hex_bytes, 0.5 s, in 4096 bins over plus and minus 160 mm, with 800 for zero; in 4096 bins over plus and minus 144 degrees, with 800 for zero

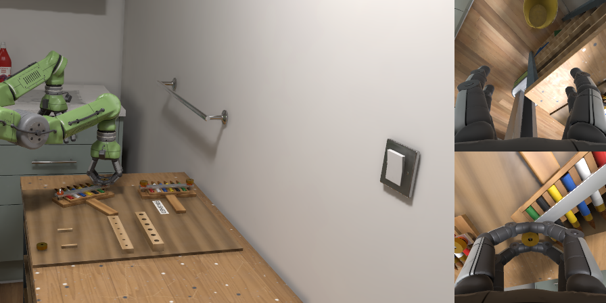R -335 658 1800, 0 100 0, -100 0 -7, 0, tips 19 -4 131, 18 4 131, -18 5 131, -18 -3 131. L -567 576 2032, 0 100 0, 90 0 -44, 126, tips 18 74 147, 18 -74 147, -18 -74 147, -18 74 147. Base. Camera 701, 3 27 96, 100 -9 0

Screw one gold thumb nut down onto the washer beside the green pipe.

7F57F5800800801B84FFF80683E7B88007B47918007B378F80084878F800800800800800800000800800800800800800800800800800800800800800800
